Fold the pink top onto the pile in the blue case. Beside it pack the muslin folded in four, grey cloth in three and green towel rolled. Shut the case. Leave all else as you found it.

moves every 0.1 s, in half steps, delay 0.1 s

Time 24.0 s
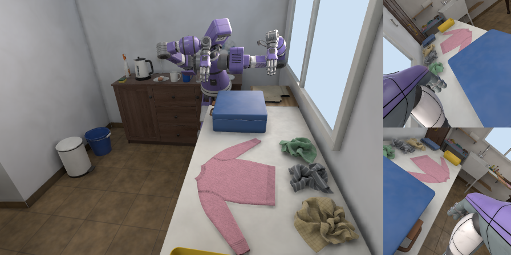C529 R516604602500600500480500402096t515488623i521606624m504606625r487607622e446563636 L616602607500600500520500598096t515512623i521394624m504394625r487393622e656604673

hold
B500499500
B500497500
B500494500
B500491500
B500487500
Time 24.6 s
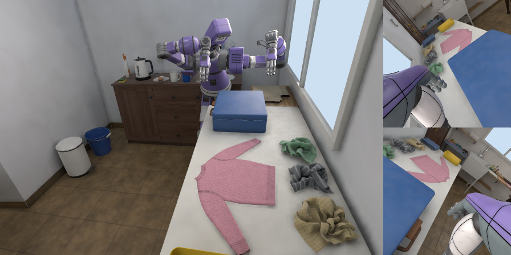C529 R515604602500600500480500402096t515488623i521606624m504606625r487607622e444563637 L615602607500600500520500598096t515512623i521394624m504394625r487393622e654604673

B500484500
B500482499
B500479499
B500476500
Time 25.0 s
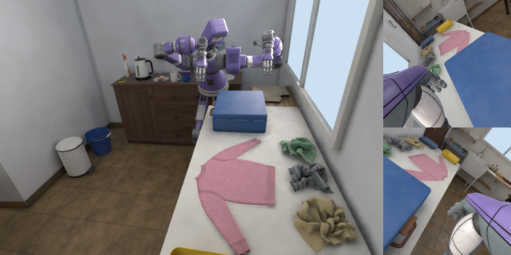C529 R509604603500600500480500402096t515488623i521606624m504606625r487607622e439563638 L609602608500600500520500598096t515512623i521394624m504394625r487393622e649604674

B500473500
B500471500
B500469499
B500467499
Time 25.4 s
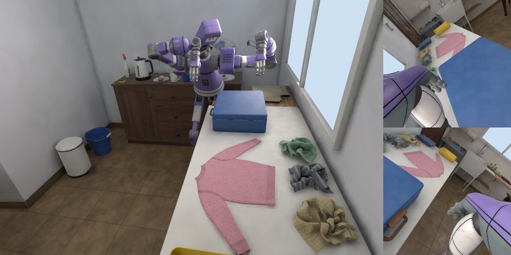C529 R498604605500600500480500402096t515488623i521606624m504606625r487607622e429563640 L598602610500600500520500598096t515512623i521394624m504394625r487393622e639604676

B500466499
B500464500
B500462500
B500461499
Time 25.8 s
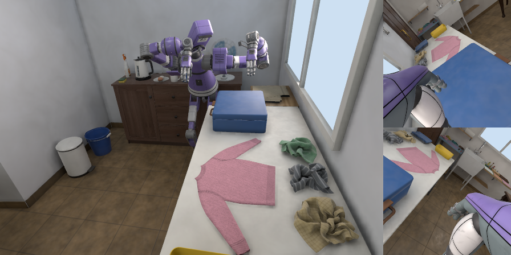C529 R483604608500600500480500402096t515488623i521606624m504606625r487607622e411563644 L583602613500600500520500598096t515512623i521394624m504394625r487393622e621604680

B500460499
B500459499
B500459500
B500459499
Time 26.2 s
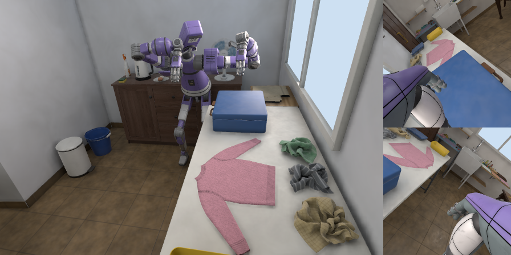C529 R466604612500600500480500402096t515488623i521606624m504606625r487607622e394563647 L566602617500600500520500598096t515512623i521394624m504394625r487393622e604604683

B500459499
B500459499
B500459500
B500460500
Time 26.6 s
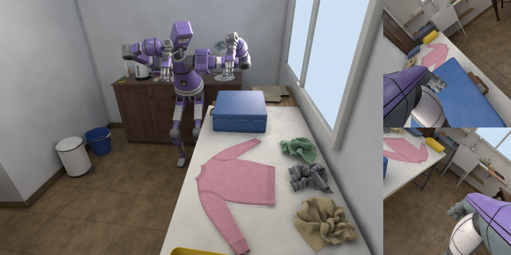C529 R448604616500600500479500402096t515488623i521606624m504606625r487607622e377563651 L549602620500600500521500598096t515512623i521394624m504394625r487393622e587604686

B500462499
B500463499
B500464499
B500465500
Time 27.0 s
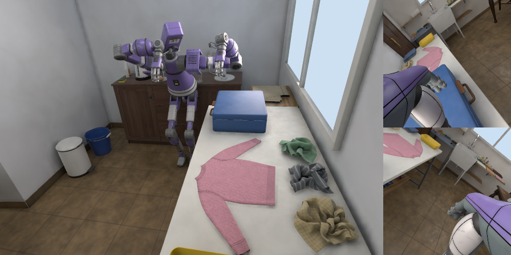C529 R435604618500600500479500402096t515488623i521606624m504606625r487607622e365563654 L535602623500600500521500598096t515512623i521394624m504394625r487393622e575604688

B500467500
B500469499
B500471499
B500475499
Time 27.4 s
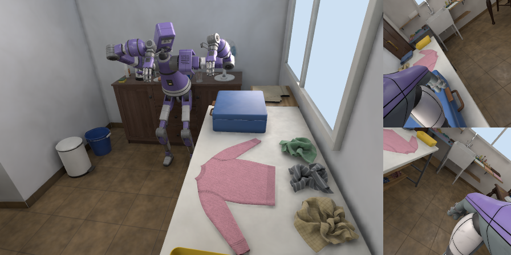C529 R419604622500600500479500402096t515488623i521606624m504606625r487607622e348563657 L519602626500600500521500598096t515512623i521394624m504394625r487393622e559604692

B500477500
B500479500
B500482500
B500485500
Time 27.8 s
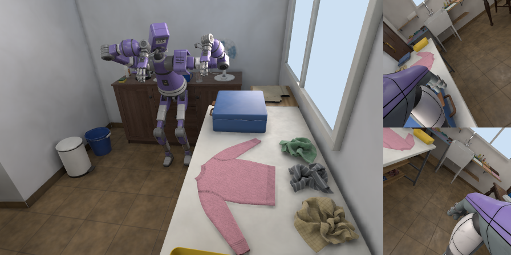C529 R410604624500600500479500402096t515488623i521606624m504606625r487607622e340563659 L510602628500600500521500598096t515512623i521394624m504394625r487393622e550604693

B500488500
B500492500
B500495500
hold
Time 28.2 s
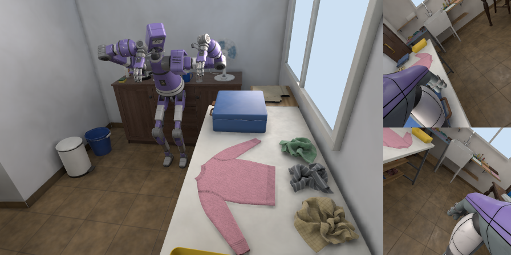C529 R406604625500600500479500402096t515488623i521606624m504606625r487607622e336563660 L506602629500600500521500598096t515512623i521394624m504394625r487393622e547604694

B501498501
B503497504
B507494508
B510492512
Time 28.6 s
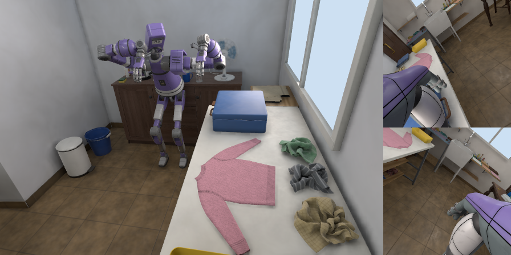C529 R405604624500600500480500402096t515488623i521606624m504606625r487607622e335563658 L505602629500600500520500598096t515512623i521394624m504394625r487393622e545604695

B513490515
B516488519
B520485523
B523483526
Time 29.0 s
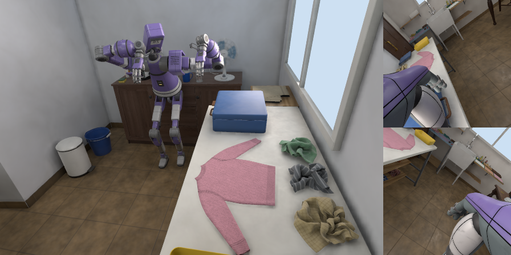C529 R405604619500600500484500401096t515488623i521606624m504606625r487607622e333563648 L505602628500600500516500599096t515512623i521394624m504394625r487393622e541604696

B525481529
B527480532
B530478535
B533476538
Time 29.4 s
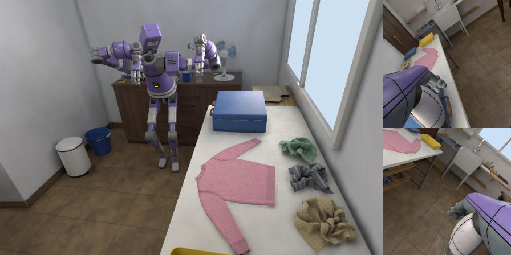C529 R404604610500600500492500400096t515488623i521606624m504606625r487607622e331563636 L503602626500600500508500600096t515512623i521394624m504394625r487393622e535604697

B536474541
B538472544
B540471546
B541470548
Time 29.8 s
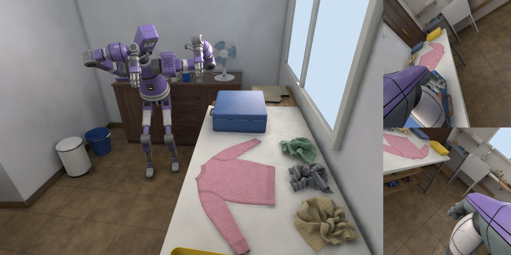C529 R405604594500600500505500400096t515488623i521606624m504606625r487607622e329563606 L501602624500600500495500600096t515512623i521394624m504394625r487393622e522604697

B544469550
B546467554
B548466556
B550465557
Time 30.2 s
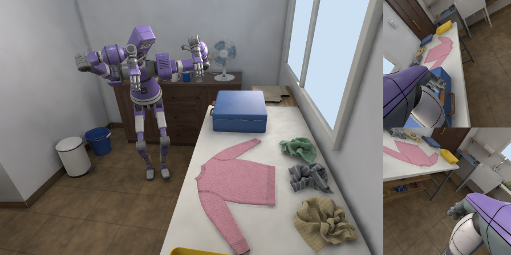C529 R408604579500600500518500402096t515488623i521606624m504606625r487607622e331563585 L499602621500600500482500598096t515512623i521394624m504394625r487393622e512604697

B552463559
B552463559
B552463560
B553463561
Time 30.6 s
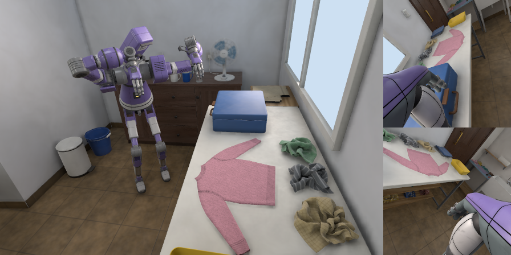C529 R416604557500600500537500407096t515488623i521606624m504606625r487607622e340563544 L497602616500600500463500593096t515512623i521394624m504394625r487393622e494604692

B555462563
B556461564
B556461563
B557460565
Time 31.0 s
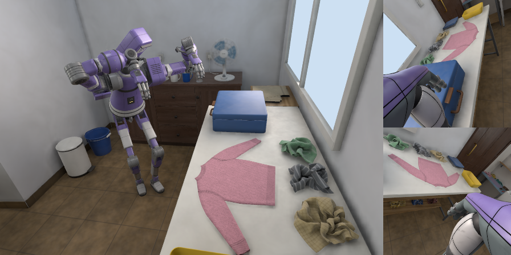C529 R428604539500600500553500415096t515488623i521606624m504606625r487607622e356563512 L497602611500600500447500585096t515512623i521394624m504394625r487393622e479604686

B555461563
B554462562
B555462563
B554462562
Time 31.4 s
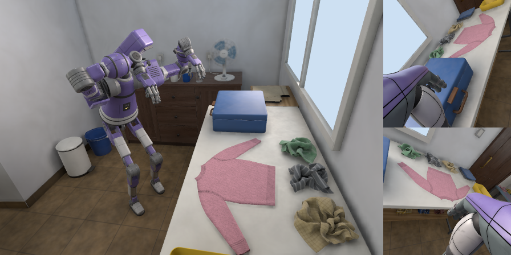C529 R442604522500600500568500426096t515488623i521606624m504606625r487607622e376563483 L497602606500600500432500574096t515512623i521394624m504394625r487393622e466604677

B554462562
B552463559
B553463560
B550465557
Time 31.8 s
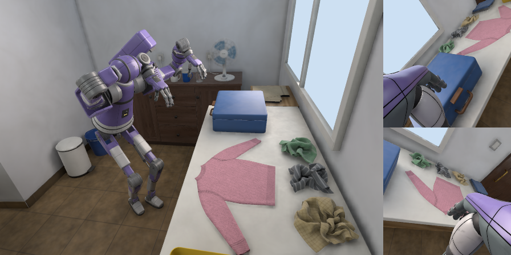C529 R459604510500600500580500440096t515488623i521606624m504606625r487607622e401563459 L498602602500600500420500560096t515512623i521394624m504394625r487393622e455604665

B549466556
B546467554
B545468552
B544468551
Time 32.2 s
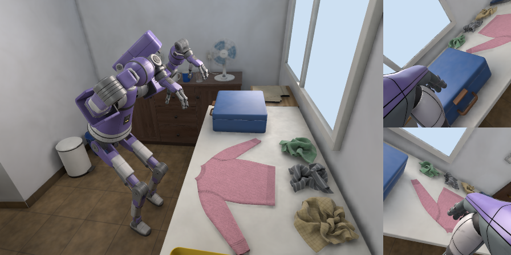C529 R476604501500600500588500453096t515488623i521606624m504606625r487607622e426563442 L500602598500600500412500547096t515512623i521394624m504394625r487393622e447604654

B541470548
B539471546
B536474542
B535475540
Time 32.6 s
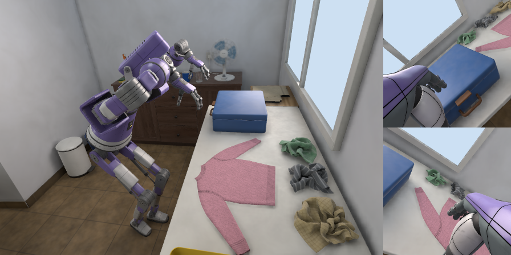C529 R492604495500600500594500466096t515488623i521606624m504606625r487607622e450563430 L501602595500600500406500534096t515512623i521394624m504394625r487393622e441604644

B532477536
B529478533
B526480531
B523482528
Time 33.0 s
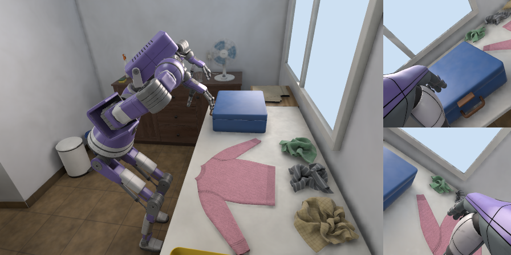C529 R504604493500600500597500476096t515488623i521606624m504606625r487607622e468563424 L503602593500600500403500524096t515512623i521394624m504394625r487393622e439604635

B520485524
B517487520
B515489517
B512491514
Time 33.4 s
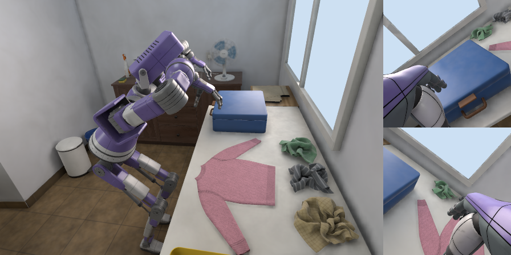C529 R512604492500600500598500482096t515488623i521606624m504606625r487607622e480563421 L504602592500600500402500518096t515512623i521394624m504394625r487393622e437604630

B508494510
B505496506
hold
hold
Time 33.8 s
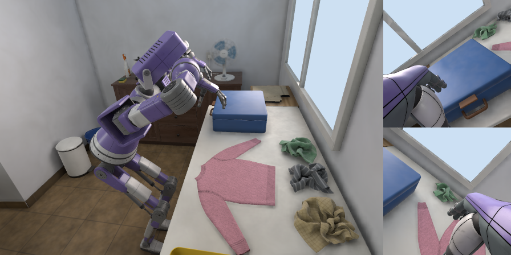C529 R515604492500600500599500485096t515488623i521606624m504606625r487607622e484563420 L505602591500600500401500515096t515512623i521394624m504394625r487393622e437604628

hold
hold
Le509508499
Le515512498
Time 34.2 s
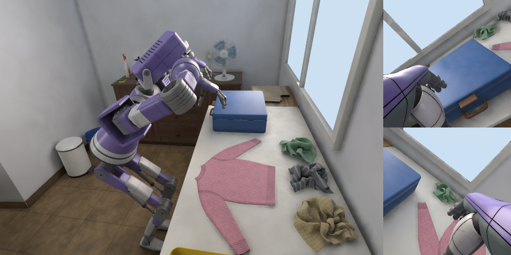C529 R515604492500600500599500485096t515488623i521606624m504606625r487607622e484563420 L505602591500600500401500515096t515512623i521394624m504394625r487393622e438604628

Le517516499
Le520514498
Le520514498
Le520516498
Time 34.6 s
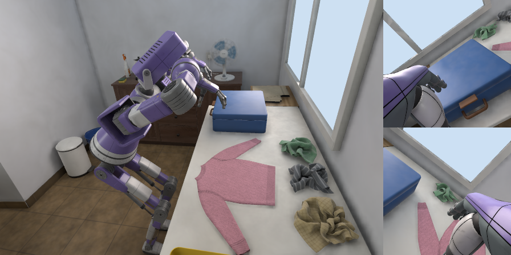C529 R515604492500600500599500485096t515488623i521606624m504606625r487607622e484563420 L505602591500600500401500515096t515512623i521394624m504394625r487393622e441607628

Le522514496
Le518512497
Le518512497
Le518514497
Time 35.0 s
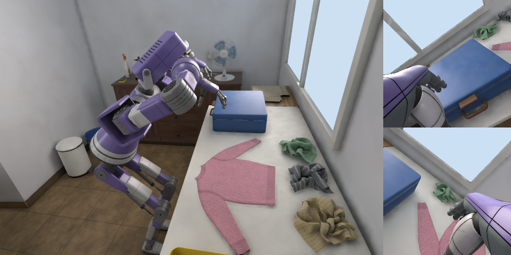C529 R515604492500600500599500485096t515488623i521606624m504606625r487607622e484563420 L505602591500600500401500515096t515512623i521394624m504394625r487393622e444610627

Le520514496
Le523514495
Le523514495
L503504503499500496500t500495501i500505501m500506500r500506500
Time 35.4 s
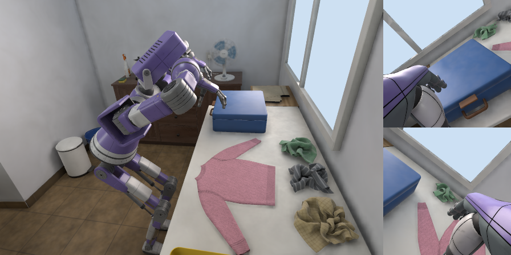C529 R515604492500600500599500485096t515488623i521606624m504606625r487607622e484563420 L505602591500600500401500515096t515512623i521394624m504394625r487393622e450613626

L509512511497500489500t500489501i500511501m500511500r500511500
L516520517498500480500t500489501i500513501m500512500r500512500
L519526521496500474500t500488500i500512500m500512500r500512500
L521530521495500469500t500488500i500511500m500512500r500512500
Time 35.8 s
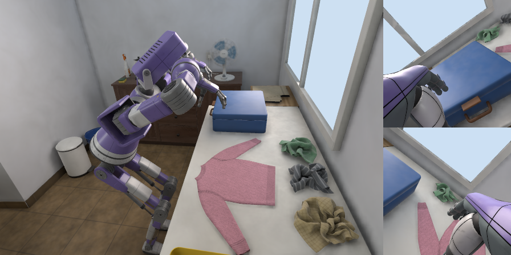C529 R515604492500600500599500485096t515488623i521606624m504606625r487607622e484563420 L508605594510599499402510515079t515501624i521407626m504406625r488405622e448624624

L519532519496502467500t500488500i500511500m500512500r500512500
L517534518496502467500t500488500i500511500m500512500r500512500
L514534515495500469500t500489500i500511500m500512500r500512500
L511534512495500469500t500491500i500505500m500505500r500505500
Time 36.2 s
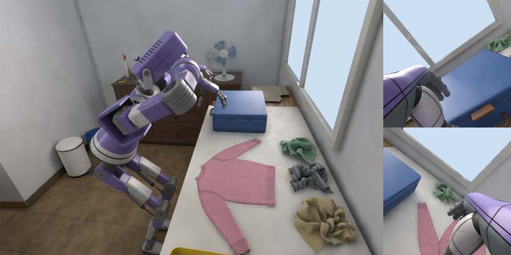C529 R515604492500600500599500485096t515488623i521606624m504606625r487607622e484563420 L512611598533594495407533515049t515486624i521422626m504421625r488421622e444642616

L506536508495500469500t500498500i500504500m500504500r500504500
L503536503495502469500t500498500
L500538500495502469500t500495499i500505499m500503499
L498540499495502469500t500499500i500501500m500501500
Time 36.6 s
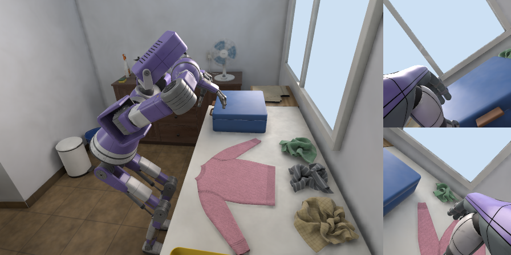C529 R515604492500600500599500485096t515488623i521606624m504606625r487607622e484563420 L514618599553584491417554514038t515480624i521427626m504427625r488427622e440660600

L497540497494500471500
L497540495494502471500t500501500
L496540492495502469500
L496542492493502469500e493544387
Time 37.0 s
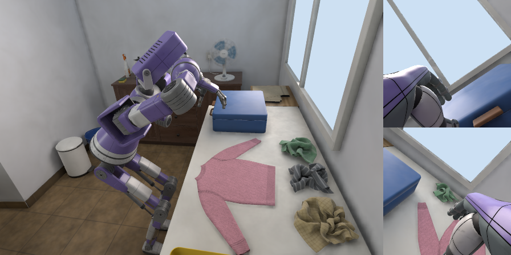C529 R515604492500600500599500485096t515488623i521606624m504606625r487607622e484563420 L514626598570570487431571513036t515479624i521428626m504428625r488427622e436672579

L494542492495500469500e499532391
L497542491495500469500
L497540489494502471500
L498538485494502471500
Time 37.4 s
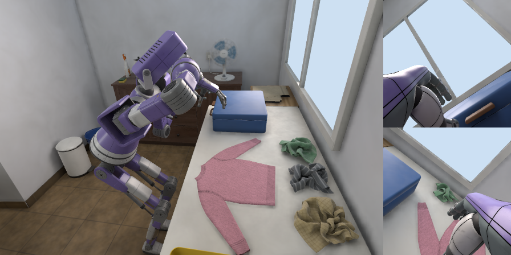C529 R515604492500600500599500485096t515488623i521606624m504606625r487607622e484563420 L514634596584552484449586509035t515478624i521428626m504428625r488427622e436678558

L498536479495502469500
L501534471493502469500
L501532463493502469500
L504530461496502474500
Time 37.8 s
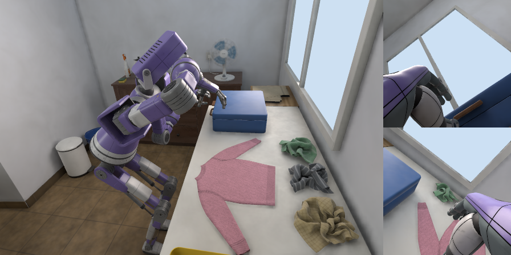C529 R515604492500600500599500485096t515488623i521606624m504606625r487607622e484563420 L514640591593531481470595506035t515478624i521428626m504428625r488427622e438678540

L504524468496502478500
L502516480498500487500e498494472
hold
L499502497
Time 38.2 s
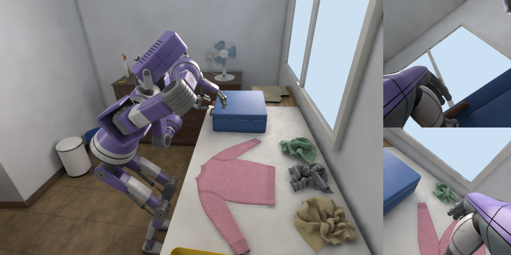C529 R515604492500600500599500485096t515488623i521606624m504606625r487607622e484563420 L515644585597518481483598504035t515478624i521428626m504428625r488427622e439676533

L500500500500502500500
hold
hold
L516496495499500497500e499500504
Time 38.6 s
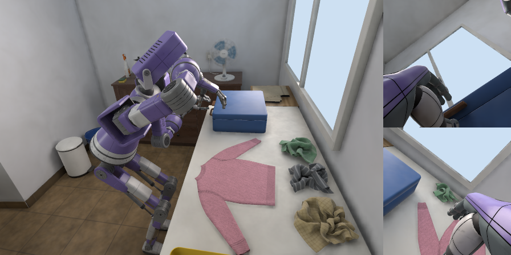C529 R515604492500600500599500485096t515488623i521606624m504606625r487607622e484563420 L515644585596517480483599504035t515478624i521428626m504428625r488427622e438676533

L534494492e496502507
L540496492499500496500e496502513
L538496493499500496500e496504513
L523496493e498502508
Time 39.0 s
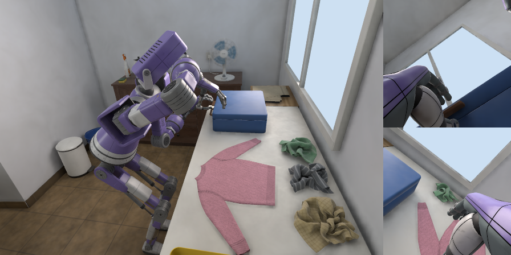C529 R515604492500600500599500485096t515488623i521606624m504606625r487607622e484563420 L521643583597515480486599503035t515478624i521428626m504428625r488427622e437677536

L509498497e497500501
hold
hold
Lt500498500i500504500m500503500r500503500
